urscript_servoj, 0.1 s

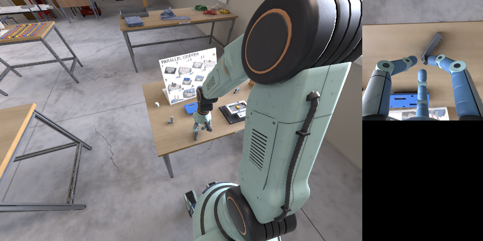R joints 6 16 126 2 30 -65, 366 -37 59, 0 1 -100, 53 85 1, 24, tips 0 -20 147, 17 10 147, -17 9 146. Torso joints 278. Base. Camera 41 187 658, 55 -19 -81, -32 -95 0
servoj([0.1001, 0.2833, 2.1985, 0.0397, 0.5254, -1.1424])
rq_move(213)
set_thumb([0.000, -0.020, 0.147])
set_index([0.017, 0.010, 0.147])
set_middle([-0.017, 0.009, 0.146])
set_torso([0.278])
set_base([0.000, 0.000, 0.0000])

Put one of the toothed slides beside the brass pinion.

servoj([0.0980, 0.3206, 2.2052, 0.0428, 0.4820, -1.1437])
rq_move(212)
set_thumb([0.000, -0.020, 0.146])
set_middle([-0.017, 0.010, 0.146])
